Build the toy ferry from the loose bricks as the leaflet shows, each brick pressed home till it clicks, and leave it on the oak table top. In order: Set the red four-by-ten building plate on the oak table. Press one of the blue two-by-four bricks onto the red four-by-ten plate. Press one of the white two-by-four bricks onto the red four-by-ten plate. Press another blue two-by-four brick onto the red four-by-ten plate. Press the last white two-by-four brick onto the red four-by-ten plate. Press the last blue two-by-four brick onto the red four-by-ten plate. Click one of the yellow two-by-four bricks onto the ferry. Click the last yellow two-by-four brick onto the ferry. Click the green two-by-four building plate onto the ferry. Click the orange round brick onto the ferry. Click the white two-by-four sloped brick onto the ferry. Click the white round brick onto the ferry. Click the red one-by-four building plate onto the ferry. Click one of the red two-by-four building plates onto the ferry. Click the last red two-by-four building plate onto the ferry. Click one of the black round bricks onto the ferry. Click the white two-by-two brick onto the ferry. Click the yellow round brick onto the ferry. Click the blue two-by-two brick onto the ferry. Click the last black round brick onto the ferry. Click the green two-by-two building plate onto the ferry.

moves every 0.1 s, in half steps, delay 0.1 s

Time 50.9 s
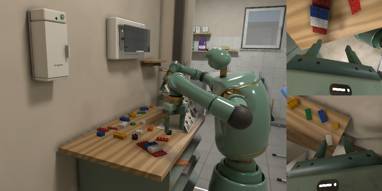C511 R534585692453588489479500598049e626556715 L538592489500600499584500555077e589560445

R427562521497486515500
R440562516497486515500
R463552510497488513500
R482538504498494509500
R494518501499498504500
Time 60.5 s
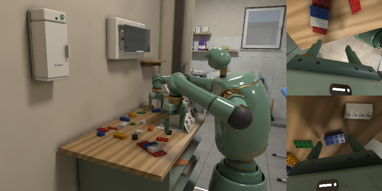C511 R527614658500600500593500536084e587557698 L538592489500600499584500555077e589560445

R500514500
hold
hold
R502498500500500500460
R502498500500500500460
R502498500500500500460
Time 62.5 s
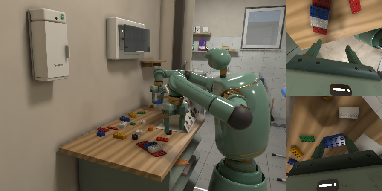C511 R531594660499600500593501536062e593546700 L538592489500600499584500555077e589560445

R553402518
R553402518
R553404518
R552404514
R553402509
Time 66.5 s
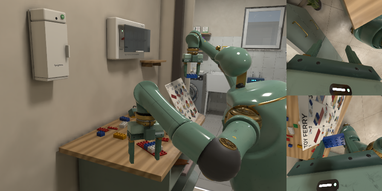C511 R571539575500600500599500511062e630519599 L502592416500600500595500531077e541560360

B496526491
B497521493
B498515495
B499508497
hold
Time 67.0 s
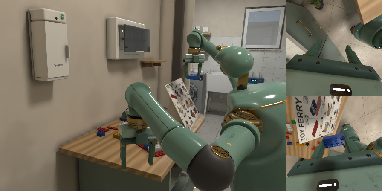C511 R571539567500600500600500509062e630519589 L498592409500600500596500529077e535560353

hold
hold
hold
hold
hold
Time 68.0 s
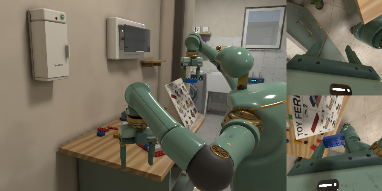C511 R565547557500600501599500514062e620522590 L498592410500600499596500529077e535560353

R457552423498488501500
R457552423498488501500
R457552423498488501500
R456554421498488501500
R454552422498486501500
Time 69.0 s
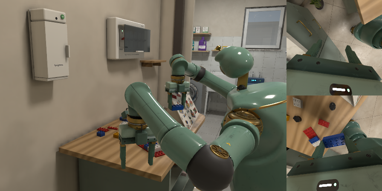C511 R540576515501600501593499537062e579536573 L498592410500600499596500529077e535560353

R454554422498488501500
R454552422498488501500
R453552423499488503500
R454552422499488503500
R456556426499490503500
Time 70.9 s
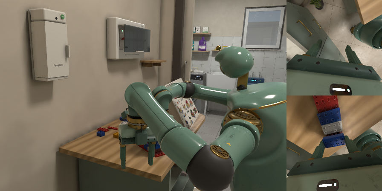C511 R520607481500600499583501555062e559554543 L498592410500600500596500529077e535560353

R502516499
R501516502
R499514503
R499510503
R500508500
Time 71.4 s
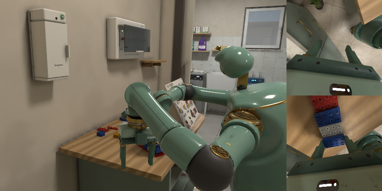C511 R520611481500600498583501555062e559557543 L498592410500600499596500529077e535560353

R500508500
R500508500
R503506501
R503506501
R502510499
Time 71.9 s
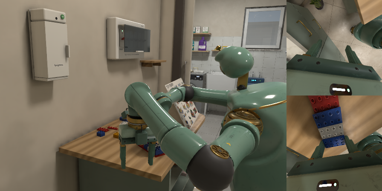C511 R520613481500600498583501555062e559558543 L498592410500600500596500529077e535560353

R502512499
R502514499
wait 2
R500516500
R500520500
R500524500
R500524500
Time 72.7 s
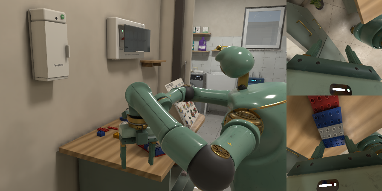C511 R520614481500600499583501555062e559558543 L498592410500600499596501529077e535560353

hold
hold
R502512499
R502504499500500500515
R502502499
R502500499
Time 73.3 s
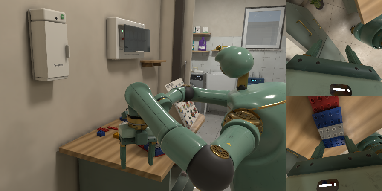C511 R520614481500600499583501555078e558558543 L498592410500600499596500529077e535561353

hold
hold
hold
R501480502e501496502
R502460504
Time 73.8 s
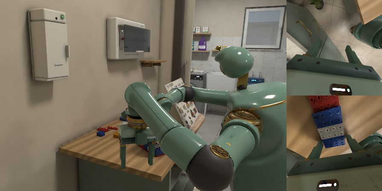C511 R520613481500600499583501555077e559558543 L498592410500600500596500529077e535560353

R510442515
R520432530
R530430548
R538432564
R542436571
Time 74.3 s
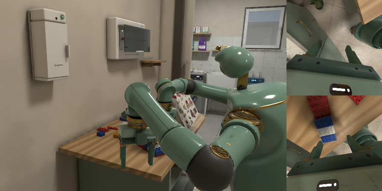C511 R526595491499600499583502555077e564547554 L498592410500600500596500529077e535560353

R544440574
R544440574
R544440574
R544440571
R544440571
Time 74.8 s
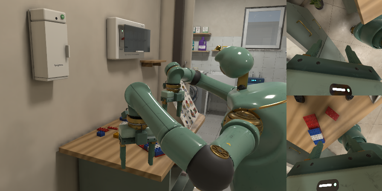C511 R538579511499600498583502555077e577537571 L498592410500600500596500529077e535560353

R544440574
R544440574
R544440571
R545440573
R544440574
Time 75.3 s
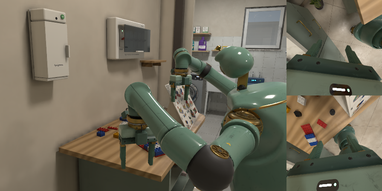C511 R550562531499600498583502555077e596528584 L498592410500600500596500529077e535560353

R544440574
R543440572
R543440572
R543440572
R543440572502500499500
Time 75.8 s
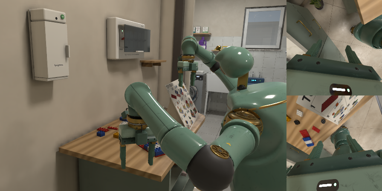C511 R561546551499600499583501555077e617521588 L498592410500600500596500529077e535560353

R542448571
R540462567
R528488549
R514508527
R504512512
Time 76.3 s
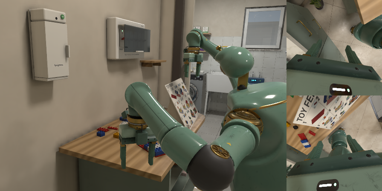C511 R570539566499600499583501556077e630518589 L498592410500600500596500529077e535560353

hold
R503500501
hold
hold
B502496499
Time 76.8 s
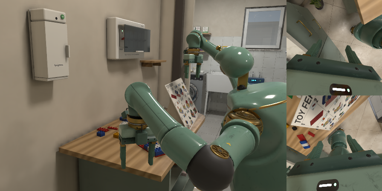C511 R570540566500600499583500555077e630518589 L498592410500600499596500529077e535560353

B505489497
B508481495
B512474493
B515467492
B517461491
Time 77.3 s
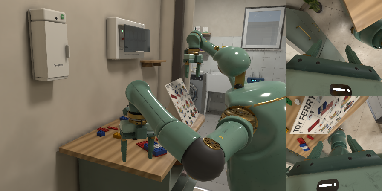C511 R573540578500600500584500554077e633518597 L498592422500600500596500527077e534560363

B519456489
B522452488
B523449487
B523446486
B523446487
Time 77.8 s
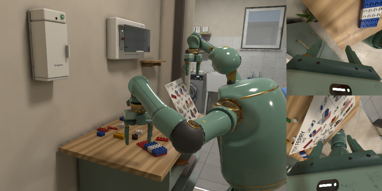C511 R580540609500600500587500550077e640518624 L498592457500600500597500523077e532560394

B524447487
B523448487
B521451488
B519456489
B517461490
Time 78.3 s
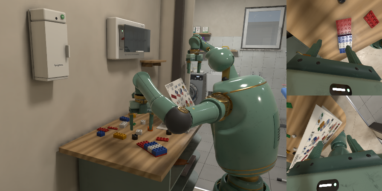C511 R591540645500600499589501546077e653518660 L501592497500600499598501518077e531560436

B515467492
B512474493
B508482495
B505489497
hold
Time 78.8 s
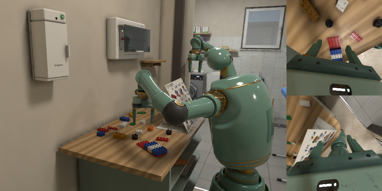C511 R596540660500600499590501544077e658518674 L503592514500600499599501516077e532560453

hold
hold
hold
hold
L492502516500492500507
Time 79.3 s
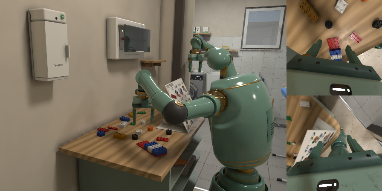C511 R595540660500600499590500543077e658518674 L502592515500600499599500516077e532560453

L482504533500482500500
L471506555500470500500
L461508572501462502500
L457510580501458502500
L455512584503456500500
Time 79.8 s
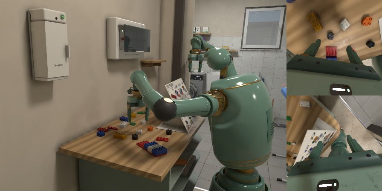C511 R595540660500600500590500543077e658518674 L494594530500600499590500544084e520560467

L454512587501454502500
L454510587501454502500
L455510584501454502500
L455510584501454502500
L455512584501458502500
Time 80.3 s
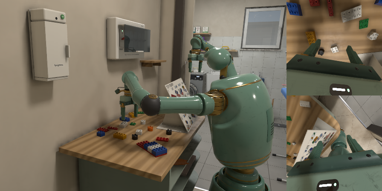C511 R595540660500600500590500543077e658518674 L481597554501600499563500578084e509561491

L455516584501460502500
L461524572501458502500e490504576
L469532557502458503500e494508561
L480528534502466503500
L491522514501476502500
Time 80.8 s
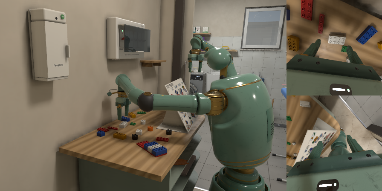C511 R595540660500600500590500543077e658518674 L472604571501600500530500595084e506564510

L498512504501488502500
hold
hold
hold
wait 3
L507510500
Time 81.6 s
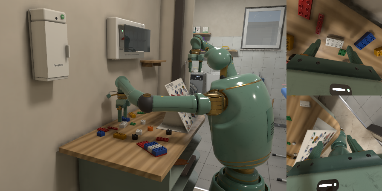C511 R595540660500600499590500543077e658518674 L471606572500600500525500597084e506565510

L512520499
L509528499
L503528500
L503528500
L503522500
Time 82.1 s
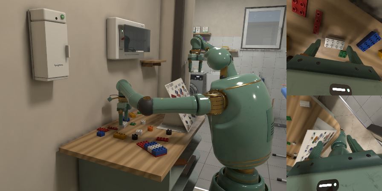C511 R595540660500600499590500543077e658518674 L473612572500600500525500597084e507569509

L502512499
hold
L500500500
L500500500500500500460
L502498499500500500460
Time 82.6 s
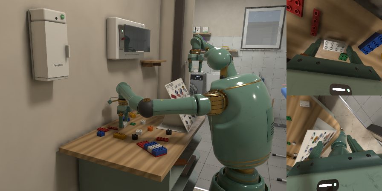C511 R595540660500600499590500543077e658518674 L473615572500600500525500597073e507570509

L502498499500500500460
L500498500501500502490
L500498500500500500490
L502498499500500500490
hold
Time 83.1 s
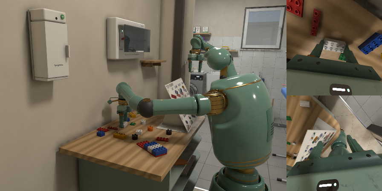C511 R595540660500600499590500543077e658518674 L473615572500600500525500597062e507570509

hold
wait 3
L500478500
L502456496
L512442479500510500500
L521444458500520500500
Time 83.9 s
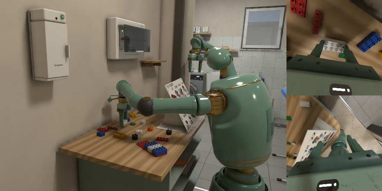C511 R595540660500600499590500543077e658518674 L473609571500600500526500596062e506566507

L534460431500526500500
L545478411499528498500
L549488401499528498500
L551494399499528498500
L551494399499526498500
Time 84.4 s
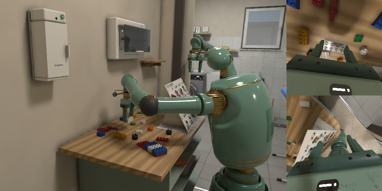C511 R595540660500600499590500543077e658518674 L484601550499600501549500587062e512563482

L551494399498524497500
L551492399498522497500
L551494399499522498500
L551494399497522500500
L551494399497522500500
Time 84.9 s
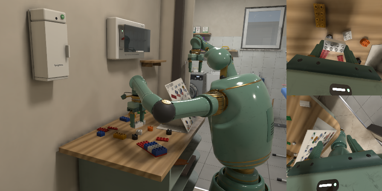C511 R595540660500600499590500543077e658518674 L496600526499600501566500575062e524562461

L549502403499524498500
L544512414499524498500
L530524439499522498500
L515528467499518498500
L506518488
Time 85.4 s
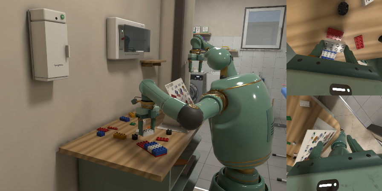C511 R596540660500600499590500543077e658518674 L508603502500600500582500558062e547561442

hold
L502500499
hold
hold
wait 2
L499508498500504500500
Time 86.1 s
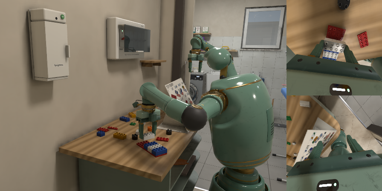C511 R595540660500600500590500543077e658518674 L508604501500600500583500556062e547561442

L499520498
L500524500500502500500
L502520499
L503516498
L502514496
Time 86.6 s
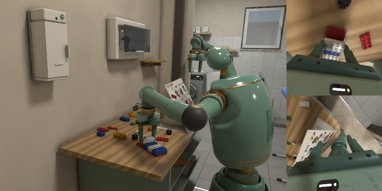C511 R595540660500600499590500543077e658518674 L508610501500600500584500554062e548561441

L500512497
L502510499
L502508499
L500506500
L500506500
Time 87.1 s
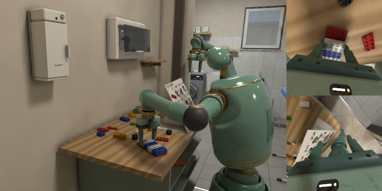C511 R595540660500600499590500543077e658518674 L508613500500600500584500554062e549561441

L500508500
L500512500
L500514500
L500516500
hold
hold
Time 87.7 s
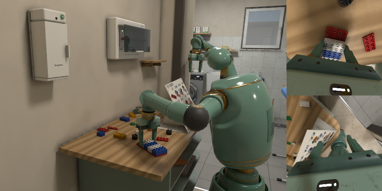C511 R596540660500600499590500543077e658518674 L508614501500600500584500554062e549561441

hold
L500514500
L500518500
L500522500
L500526500
L500526500500502500500
hold
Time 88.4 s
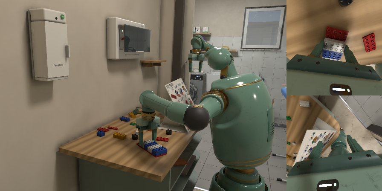C511 R596540660500600499590501544077e658518674 L508614501500600500584500554062e549561441

hold
L500514500
L500504500500502500515
L500500500
hold
hold
